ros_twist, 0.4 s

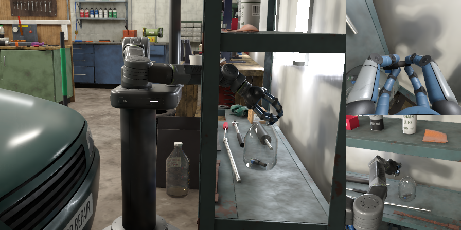R 249 604 783, 17 80 -58, 77 26 58, 22, tips 0 -23 146, 17 -1 146, -1 15 146, -20 0 146. Camera 1774 351 1110, -97 -10 -22, -11 99 1

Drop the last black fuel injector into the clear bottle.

twist: {linear: {x: 0.095, y: -0.089, z: 0.137}, angular: {x: 0.65, y: -0.11, z: -0.30}}
gripper: {position: 0.007}
thumb: {thumb_x: 0.000, thumb_y: 0.000, thumb_z: 0.000}
index: {index_x: 0.001, index_y: 0.002, index_z: 0.000}
middle: {middle_x: 0.000, middle_y: 0.000, middle_z: 0.000}
ring: {ring_x: 0.000, ring_y: 0.000, ring_z: 0.000}
